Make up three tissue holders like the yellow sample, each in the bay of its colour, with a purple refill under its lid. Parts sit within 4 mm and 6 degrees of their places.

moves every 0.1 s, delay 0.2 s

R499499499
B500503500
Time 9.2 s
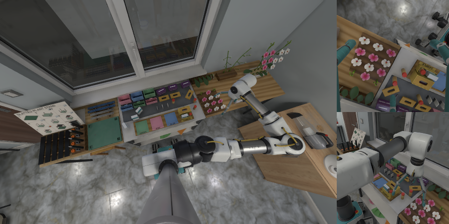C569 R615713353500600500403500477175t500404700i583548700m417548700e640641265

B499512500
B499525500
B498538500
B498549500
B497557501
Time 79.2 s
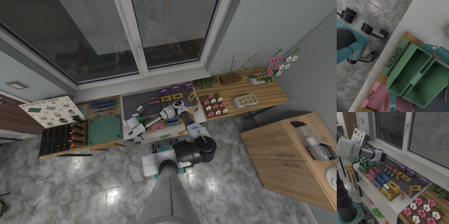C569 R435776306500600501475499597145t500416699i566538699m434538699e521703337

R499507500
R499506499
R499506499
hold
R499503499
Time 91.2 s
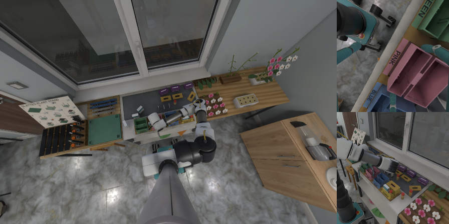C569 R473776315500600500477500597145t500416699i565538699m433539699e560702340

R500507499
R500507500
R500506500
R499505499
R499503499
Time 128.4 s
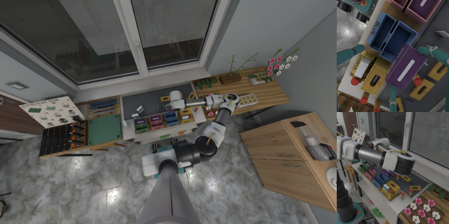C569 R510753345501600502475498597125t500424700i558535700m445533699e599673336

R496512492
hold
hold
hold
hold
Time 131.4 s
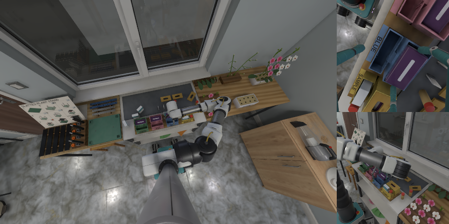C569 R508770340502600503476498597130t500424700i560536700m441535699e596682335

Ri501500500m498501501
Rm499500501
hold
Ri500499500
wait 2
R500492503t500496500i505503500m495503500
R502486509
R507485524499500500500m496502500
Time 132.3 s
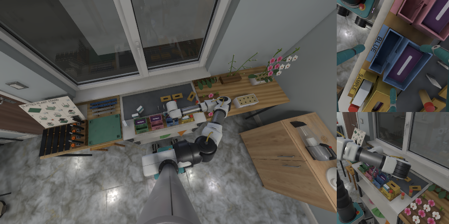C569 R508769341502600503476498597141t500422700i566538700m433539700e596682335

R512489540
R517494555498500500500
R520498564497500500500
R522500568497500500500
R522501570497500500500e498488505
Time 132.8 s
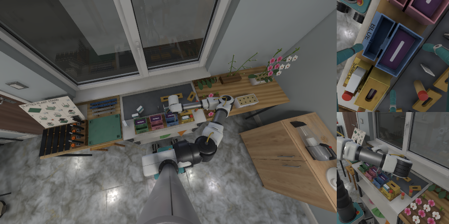C569 R512767355503600501476500597146t500421700i568540700m431540700e598677335

R522501570497500500500e494489507
R521501571e489491510
R521503571498500500500
R521506569498501500500
R520511562498501500500
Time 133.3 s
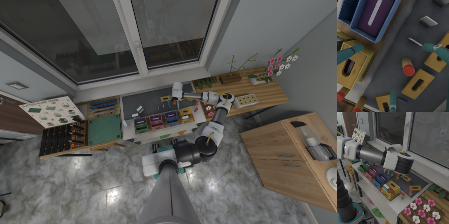C569 R520768381502600496476504597146t500421700i568540700m431540700e595673338

R517516552498500500500
R511519536498500500500
R507518522
R503513510
R501507504
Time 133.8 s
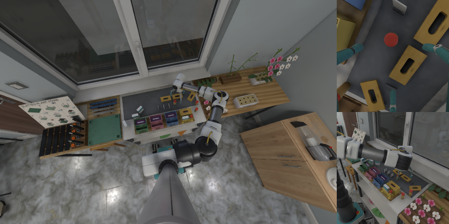C569 R526773400502600492477508597146t500421700i568540700m431540700e587676342

hold
hold
hold
R499499498500500500500
R499500498
R499505499497500500500
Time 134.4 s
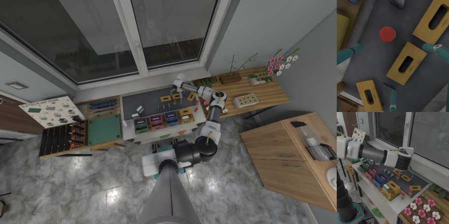C569 R527776402502600492477508597146t500421700i568540700m431540700e586677342

R500512499494499500500
R499516499493499500500
R499517499
R499514499
R499511499
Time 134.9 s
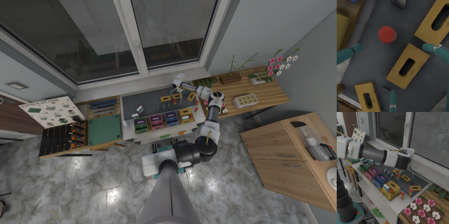C569 R527780401502599486476514596146t500421700i568540700m431540700e582679343

hold
hold
hold
hold
hold
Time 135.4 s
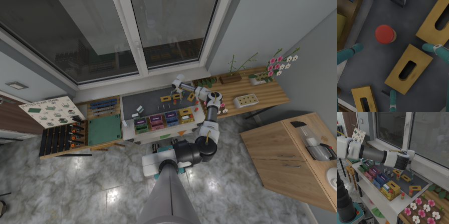C569 R526783401502599486476514596146t500421700i568540700m431540700e580681344

hold
hold
R500499498
Re499497501
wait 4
Ri494496501m505497501
hold
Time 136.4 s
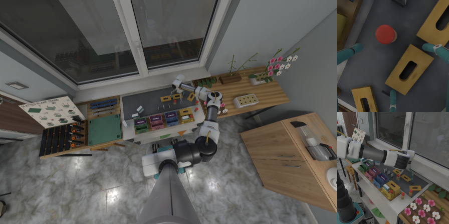C569 R527783401502599486476514596146t500421700i568540700m431540700e580680344

Rm505497500
Ri496498500m503498500
Rm503498500
Rm504498500
Ri496499500m505498500
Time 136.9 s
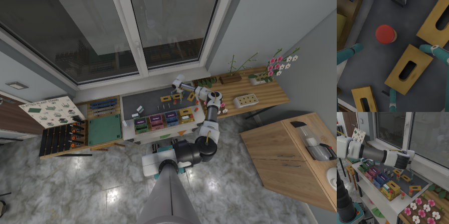C569 R527783401502599486476514596137t500421700i563536700m436536700e580680344

Ri495500500m506499500
Ri494500500m507499500
Ri493500500m508500500
Ri491499501m510500501
hold
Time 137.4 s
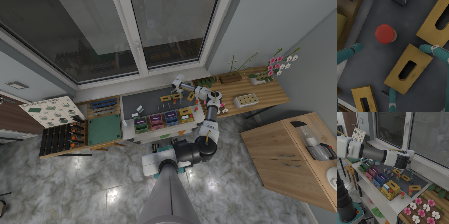C569 R527783401502599486476514596136t500421700i563536699m437535700e580680344

hold
R499488499
R498477498
R494460494499500500500
R486449488
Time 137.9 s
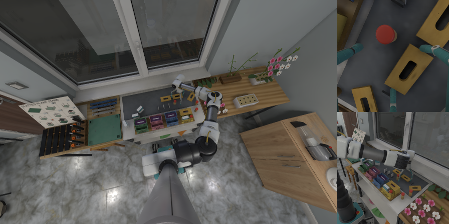C569 R527781401502599486476514596137t500421700i563536700m438537700e581679344

R472448478497500500500
R459454468497500499500e496483506
R448468459496500499500e487490508
R441479454496500499500e481496509
R438489450496500499500e476502509
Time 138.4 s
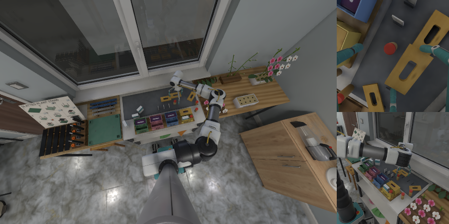C569 R516765393502599483476517596137t500421700i563536700m438537700e581672345

R436493450496500500500e472505509
R436495449496500500500e469506509
R436496449496500500500e465507509
R436496449495500500500e463508508
R436496449495500500500e459508508
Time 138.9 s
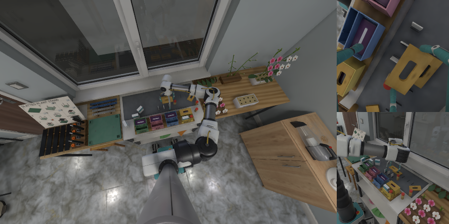C569 R493762374503598478476522595137t500421700i563536700m438537700e571673349

R436496450496500500500
R436496450496500500500
R436496449496500500500
R436496449496500500500
R436497449496500500500
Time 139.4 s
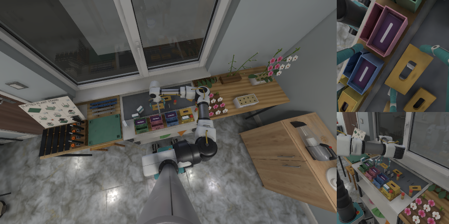C569 R467760353504596472476528593137t500421700i563536700m438537700e555676351

R436497450496500500500e445507497
R436497450
R437497450497500500500
R440498452497500500500
R446501457497500500500
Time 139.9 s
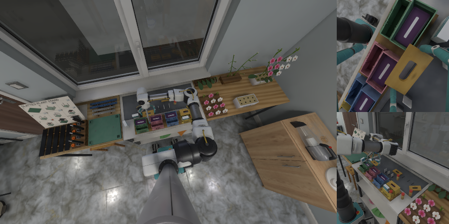C569 R444760334504595468476532592137t500421700i563536700m438537700e534680350

R460505468
R474510479
R487509489
hold
hold
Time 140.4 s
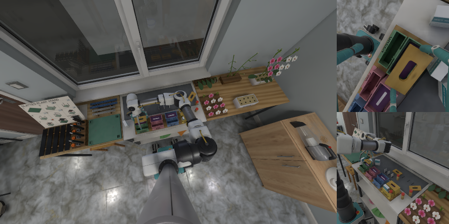C569 R433762325505594466476534591137t500421700i563536700m438537700e521683346

hold
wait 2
R499500497501500500500
R499502496
R499503494502501500500
R498503494
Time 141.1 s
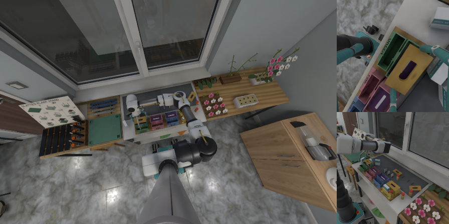C569 R432763324504594466476534591137t500421700i563536700m438537700e520684346

R498503494502501500500
R498503494502500500500
R498504493502500500500
R499504494502500500500
R499505495
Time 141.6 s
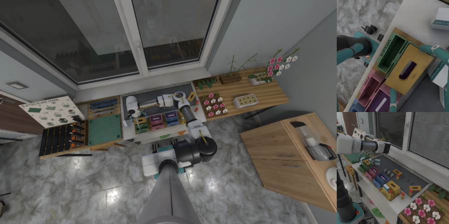C569 R431765322504595468477532592137t500421700i563536700m438537700e520685345

R499506497
R500505498
R501503499e501499501
R500502500501500499500
R498502501501500497500
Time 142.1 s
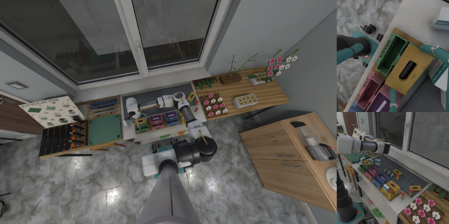C569 R431767321504595469477531592137t500421700i563536700m438537700e520686345

R497502501
hold
hold
hold
hold
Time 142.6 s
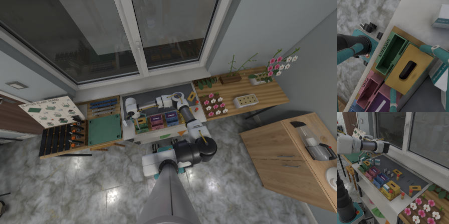C569 R431768322506595470478531592137t500421700i563536700m438537700e518685345

hold
hold
R499500500
hold
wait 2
Ri504502500m496502500
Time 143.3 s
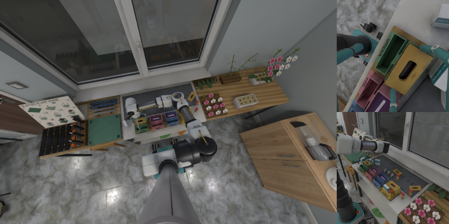C569 R431768322506595470478531592136t500421700i563536700m438537700e517685345

Ri505503500m495503500
Ri505503500m495503500
Ri504502500m496502500
Ri501501500m499500500
hold
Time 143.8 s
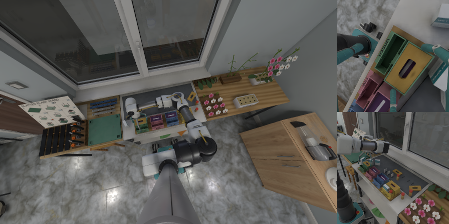C569 R431768322506595470478531593145t500421700i568539700m432539700e517685345

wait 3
R502492502
R507486507
R519486520502500500500
R532492533503500500500
R543499545504500500500
R548503552504500501500e547492512
R551505554505500501500
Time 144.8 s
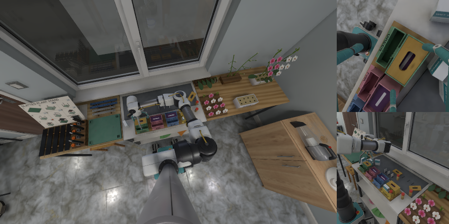C569 R437765329506596472478529593145t500421700i568539700m432539700e526682348

R552505555505500501500
R553506555505500501500
R553506555505500500500
R553506555506500500500
R552506555506500500500e540492501
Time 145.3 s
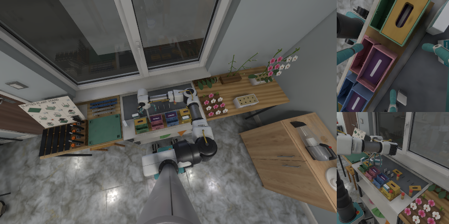C569 R458767352504597478477522595145t500421700i568539700m432539700e543680351

R552506556506499501500e538492500
R552506556506499501500e536492499
R553505556506500501500
R552505555506500501500
R550507552506500500500
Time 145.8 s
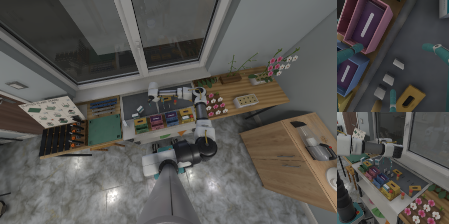C569 R477770374503599485476515596145t500421700i568539700m432539700e558677351

R545509547505500500500
R534512536505500500500
R523514524
R512511512
hold
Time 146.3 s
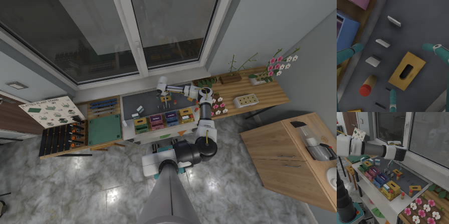C569 R492773391502600491477510597145t500421700i568539700m432539700e565677349

hold
hold
R500499499
hold
hold
hold
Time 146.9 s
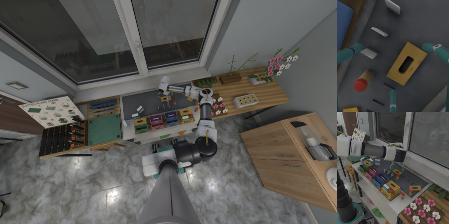C569 R494776393502600492476508597145t500421700i568539700m432539700e565678349

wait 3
R499506499
R499513499e496504499
R499518498
R499518498
R499516498
R499513499
hold
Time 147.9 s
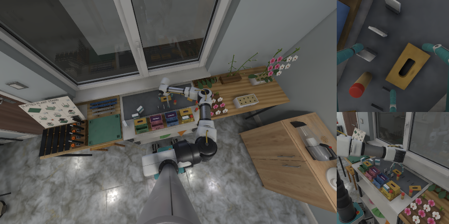C569 R494782393502600492476508597145t500421700i568539700m432539700e564681349

R499504499
hold
hold
hold
Ri495497500m505497500
hold
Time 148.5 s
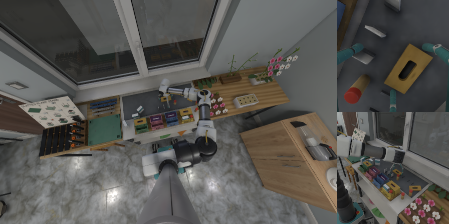C569 R494784393502600492476508597144t500421700i568539700m432539700e563682348

Ri495497500m505497500
Ri495498500m504497500
Ri494497500m505497500
Ri493497500m507497500
Ri491497501m509497501
Ri489498501m511498501
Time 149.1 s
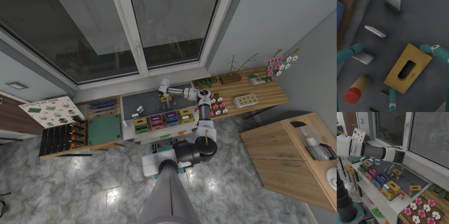C569 R494784393502600492476508597136t500421700i563535699m437535699e563682348

Ri488499501m512499501
Ri487500501m513500501
hold
hold
R499489498
R498479496
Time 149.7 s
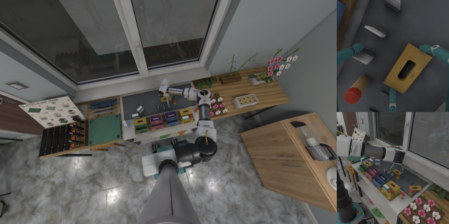C569 R494784393502600492476508597136t500421700i562536700m438536700e563682348

R494467485499500500500
R488462471498500500500
R481463454496500500500e510485502
R476468442495500500500
R473474434495500500500
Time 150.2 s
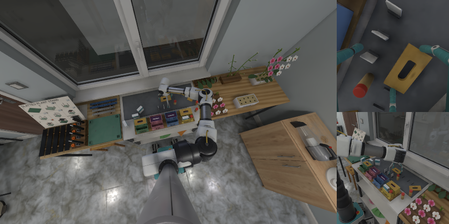C569 R491774387502600491477510597136t500421700i562536700m438536700e566678349

R471479430494500500500
R470482429494500500500
R470483429494500499500e491500502
R470484428494500499500e488502502
R471484429494500499500e485501503
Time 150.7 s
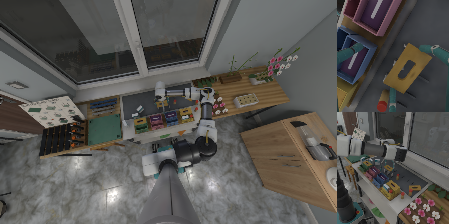C569 R482766364502599485477515596136t500421700i562536700m438536700e566677349

R472487432495500500500e484504502
R475490439495500500500
R481498454
R488504470
R494506484
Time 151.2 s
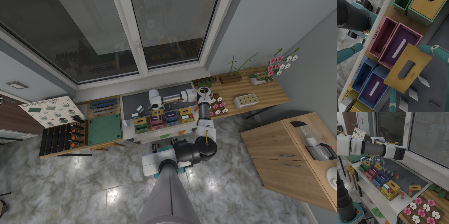C569 R471762337503598478477522595136t500421700i562536700m438536700e560678350

hold
hold
hold
R499500499
hold
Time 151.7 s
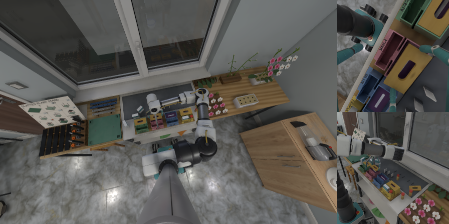C569 R470763333503597477477523594136t500421700i562536700m438536700e559680350

hold
hold
hold
R499500500
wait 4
R499499498
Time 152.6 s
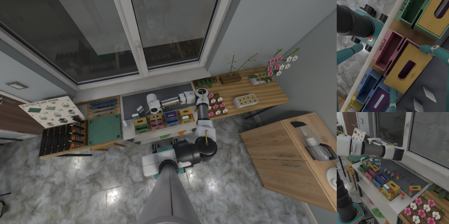C569 R470764333503597477477523594136t500421700i562536700m438536700e559680350

R499501497
R498502495499500500500
R498503494
R497503494
R497503494499499499500
R498504495
R499505497
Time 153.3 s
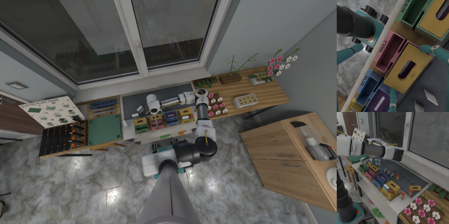C569 R469765332503597476477524594136t500421700i562536700m438536700e558681350

R500505498
R501504499
R501503499
R500502500500500499500
R499502501500500498500
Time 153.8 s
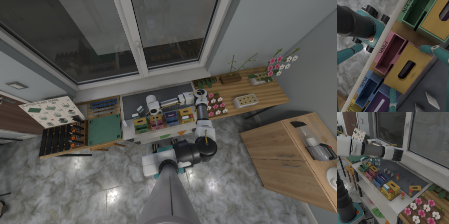C569 R469767331504597475476525594136t500421700i562536700m438536700e557682350

R497502501
R497502501501500498500
R497501500501500498500
hold
R499499499
